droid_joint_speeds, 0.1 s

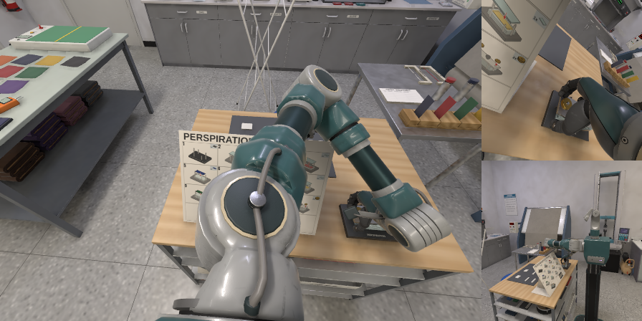R joints 102 110 105 121 134 98 40, -258 -358 78, -2 -1 -100, -14 -99 1, 57, tips 15 12 124, 24 82 125, 8 86 126, -10 40 66, -22 39 60. Torso joints 722. Base. Head -86 50. Camera 57 -81 639, 5 -64 -77, -100 -7 0

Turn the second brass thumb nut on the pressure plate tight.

[-0.02, 0.04, -0.02, -0.15, -0.02, -0.05, 0.11, 0.47, 0.000, 0.031, 0.000, 0.000, -0.024, 0.000, -0.007, -0.011, -0.006, 0.000, 0.000, 0.000, 0.000, 0.000, 0.000, 0.001, -0.004, -0.001, -0.01, 0.00, 0.00]
